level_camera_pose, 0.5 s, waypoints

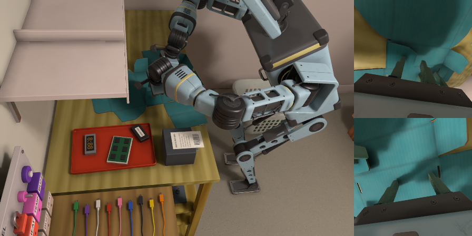R 10 920 1081, -26 96 -9, -34 0 94, 79. L -30 899 957, -15 91 40, -31 -42 85, 40. Base. Camera 936, 7 74 66, 100 -9 0
R503730520474596491466500594079 L492725489485591540469458585040 B500500500

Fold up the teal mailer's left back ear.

R503733520475596491465500594080 L494720477504599511465491593013
